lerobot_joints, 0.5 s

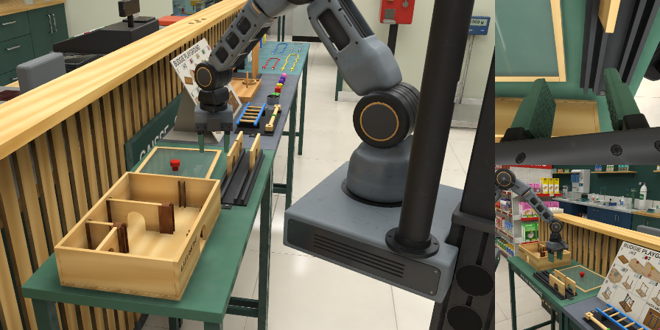R joints 1 32 107 1 41 51, 506 -7 119, 0 1 -100, -79 -61 -1, 52. Torso joints 529. Base. Camera -223 924 600, 51 -76 -41, -83 -56 1
{"j1.pos": 1.1, "j2.pos": 32.5, "j3.pos": 106.7, "j4.pos": 1.0, "j5.pos": 40.8, "j6.pos": 50.7, "grip.pos": 56, "t1.pos": 529.5, "forward.pos": 0.0, "left.pos": 0.0, "turn_left.pos": 0.0}

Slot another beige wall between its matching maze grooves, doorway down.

{"j1.pos": 9.3, "j2.pos": 33.8, "j3.pos": 105.1, "j4.pos": 0.3, "j5.pos": 40.8, "j6.pos": 55.3, "grip.pos": 56, "t1.pos": 529.5, "forward.pos": 0.1, "left.pos": 0.0, "turn_left.pos": 0.0}
